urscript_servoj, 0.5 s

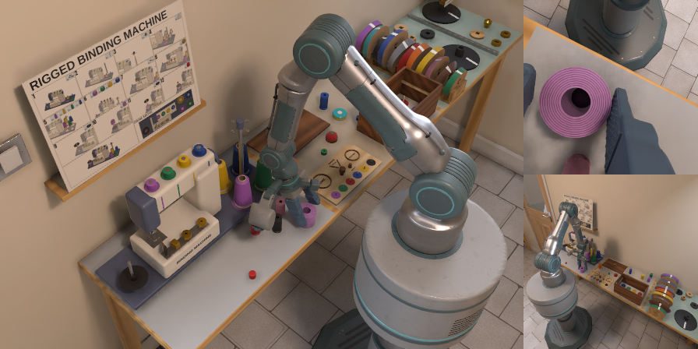R joints -30 45 125 1 30 2, 319 167 36, -30 -16 -94, -45 89 -1, 68. Torso joints 188. Base. Camera -488 799 1341, 58 -35 -74, -52 -85 0
servoj([-0.5196, 0.7839, 2.1894, 0.0144, 0.5169, 0.0355])
rq_move(63)
set_torso([0.188])
set_base([0.000, 0.000, 0.0000])

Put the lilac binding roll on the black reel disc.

servoj([-0.5191, 0.7854, 2.1873, 0.0136, 0.5193, 0.0358])
rq_move(109)
set_base([0.000, 0.000, -0.0001])
